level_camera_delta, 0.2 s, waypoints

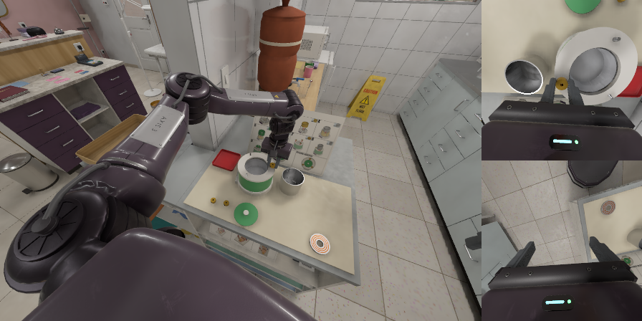R 516 353 61, 0 100 0, -83 0 55, 110. L 137 537 459, 0 100 -1, -90 0 43, 24. Base. Head 34 48. Camera 689, 0 74 67, 100 0 0

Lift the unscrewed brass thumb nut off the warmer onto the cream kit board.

R500500500 L501491500500500500492 B500500500
